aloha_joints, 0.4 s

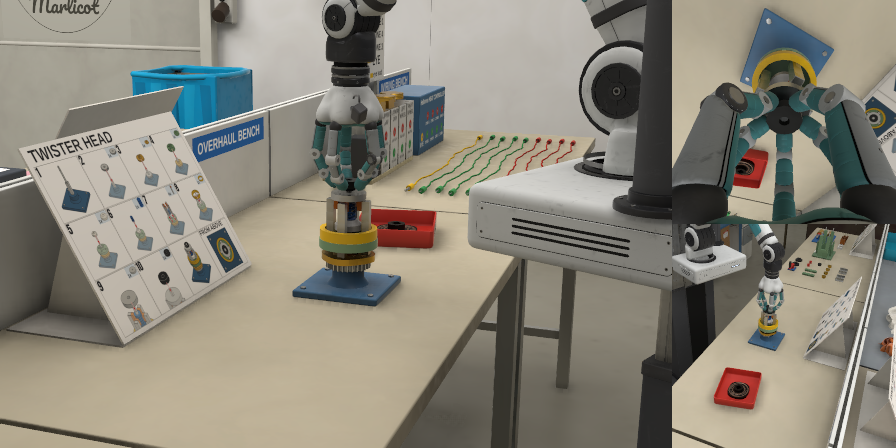R joints -2 18 116 0 46 6, 527 19 183, 0 0 -100, 100 -7 0, 29, tips 0 -23 146, 21 -7 146, 14 19 146, -13 18 146, -21 -7 146. Torso joints 745. Camera -504 1169 490, 66 -71 -24, -73 -68 1
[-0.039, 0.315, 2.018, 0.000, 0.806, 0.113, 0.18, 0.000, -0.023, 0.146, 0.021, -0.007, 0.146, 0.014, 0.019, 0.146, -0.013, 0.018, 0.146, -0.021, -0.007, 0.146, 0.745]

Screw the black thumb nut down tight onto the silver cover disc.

[-0.038, 0.312, 2.020, 0.003, 0.803, 0.958, 0.09, 0.000, -0.010, 0.140, 0.005, 0.000, 0.137, 0.004, 0.003, 0.137, -0.003, 0.003, 0.136, -0.005, -0.002, 0.137, 0.746]
